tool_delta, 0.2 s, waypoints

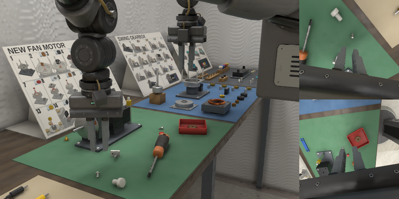R 114 149 943, 0 100 0, 92 0 -40, 18. L -116 280 635, 0 100 0, -100 0 -3, 16. Base. Camera 345, 0 26 96, 100 1 0

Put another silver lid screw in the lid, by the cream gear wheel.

R500500500 L538502516500501485500 B500500500
